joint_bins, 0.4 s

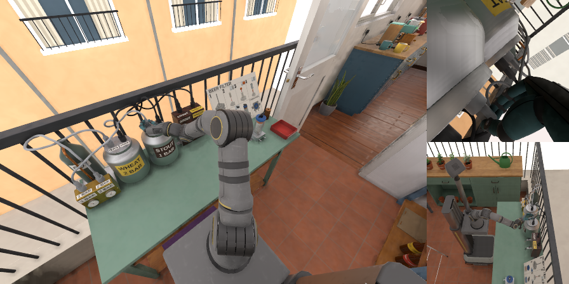R joints 41 38 32 104 -68 -54 -62, 640 9 1023, 100 0 2, 0 100 1, 10, tips 16 26 104, 18 50 105, 7 48 105. Torso joints 519. Base. Camera 1 111 1491, 54 -42 -73, -61 -79 0

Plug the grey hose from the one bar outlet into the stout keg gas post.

126 132 127 127 129 128 124 0 128 128 128 128 128 128 128 128 128 128 128 128 128
